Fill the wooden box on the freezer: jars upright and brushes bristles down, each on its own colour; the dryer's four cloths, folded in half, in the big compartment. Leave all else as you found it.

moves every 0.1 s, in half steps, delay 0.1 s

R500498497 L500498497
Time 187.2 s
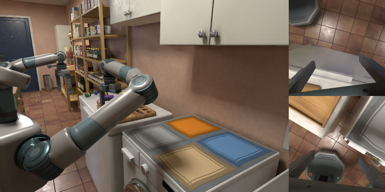C516 R454601498500600500580500440128e500549428 L351594586500600500420500560128e281547542

B500502498
B502507494
B504514487
B505521481
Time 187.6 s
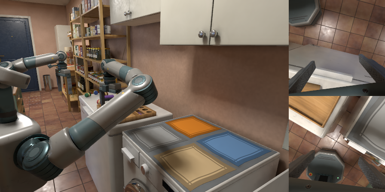C516 R454601497500600500579500439128e500549428 L353593587500600500421500561128e282547543

B507528475
L498498499 B509534469
B510540463
B512545458
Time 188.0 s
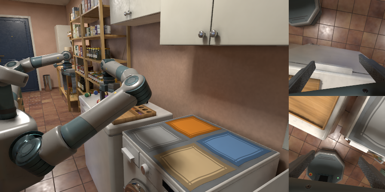C516 R453601500500600500574500433128e493549427 L359594598500600500426500567128e285547558

B514550453
B516555449
B517559445
B518562442
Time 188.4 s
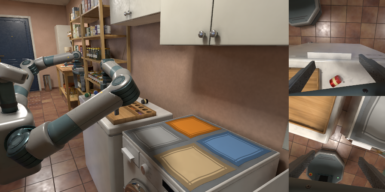C516 R452601504500600500563500423128e481549426 L373594614500600500437500577128e293547585

B518564439
B519567437
B520568436
B520569436
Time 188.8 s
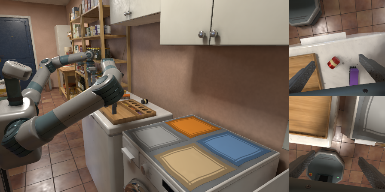C516 R451601509500600500548500412128e466549427 L394594632500600500452500588128e310547618

B520569435
B520569435
B520567437
B519565439
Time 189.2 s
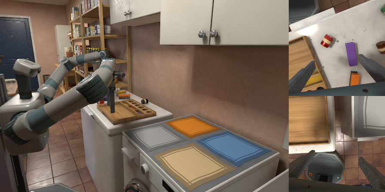C516 R451601515500600500530500404128e449549431 L419594647500600500470500596128e334547649

B518562442
B517559445
B516556448
B514551452
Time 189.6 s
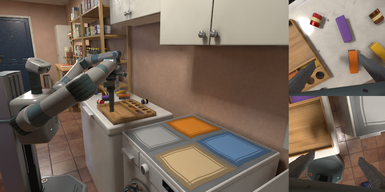C516 R452601521500600500513500401128e435549438 L444594656500600500487500599128e360547673

B512546457
B510541462
B509535467
B508528473
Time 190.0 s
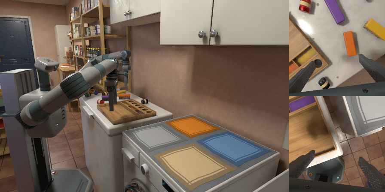C516 R453601524500600500500500400128e426549445 L462594659500600500500500600128e383547688

B506522480
B504515486
B502508492
hold
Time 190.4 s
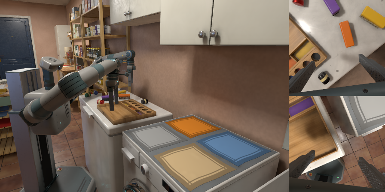C516 R454601525500600500494500400128e422549448 L471594660500600500506500600128e395547693

hold
hold
hold
hold
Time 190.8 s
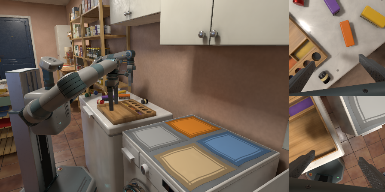C516 R454601525500600500494500400128e421549448 L471593659500600500506500600128e396547694

R498496499 L498496499
R497490498e502494501 L497488498e505490496
R497478498e502482501 L498476496e505480496
R497464498e502468501 L497462498e504466498
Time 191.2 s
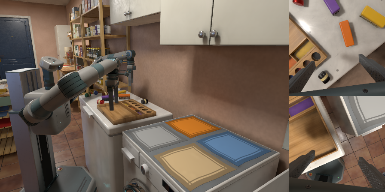C516 R454600525500600500494500400128e421549449 L471593660500600500506500600128e396547694

R497452498e502456501 L497450498e505454496
R497440498e502448501 L497438498e505446496
R498432499e502442504 L497430498e505440494
R498434499e502444504 L497432498e506440495
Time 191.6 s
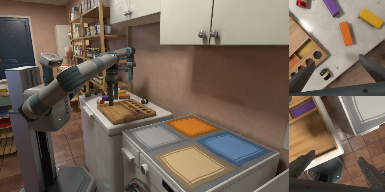C516 R454592525500600500494500400128e421542449 L471585660500600500506500600128e395540694

R498438499e503446502 L498438499e505442496
R497442498e502446501 L498442499e505444496
R497444498e502448501 L498444499e505446496
R497446498e502450501 L497446498e504448498
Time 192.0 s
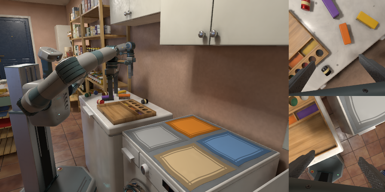C516 R454582525500600500494500400128e421533449 L471575660500600500506500600128e396531693

R498444499e503450502 L497444498e505446496
R498446499e503450502 L497444498e504446498
R498448499e504450501 L498446499e504446498
R497446498e503448500 L498444499e506446499
